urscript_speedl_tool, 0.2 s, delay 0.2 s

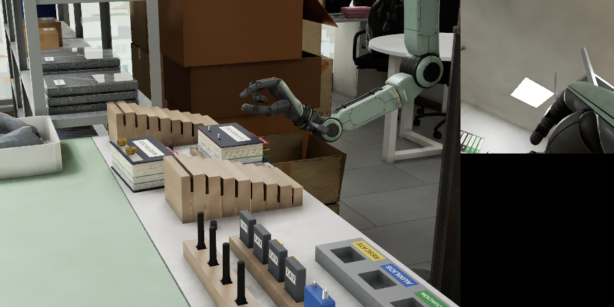R 42 412 1729, -94 9 -33, -17 -96 20, 3, tips 20 40 149, 22 72 150, 8 52 89, -13 49 80. Base. Camera 583, 0 31 95, 100 1 0

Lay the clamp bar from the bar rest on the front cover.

speedl(in_tool([0.007, 0.033, 0.027, 0.00, 0.00, 0.00]), a=5)
rq_move(249)
set_thumb([0.000, 0.000, 0.000])
set_index([0.000, 0.000, 0.000])
set_middle([0.000, 0.000, 0.000])
set_ring([0.000, 0.000, 0.000])
set_base([0.000, 0.000, 0.00])
